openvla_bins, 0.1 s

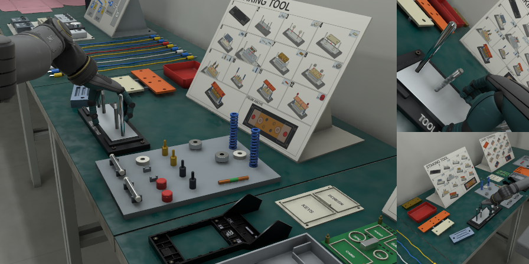R -193 -30 1023, -1 91 41, 90 -18 41, 50, tips 13 8 105, 18 70 106, 4 70 106. Base. Camera 434, 1 -91 -42

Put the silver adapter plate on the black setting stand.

128 128 128 128 128 128 112 127 110 134 128 140 131 128 135 130 128 128 128
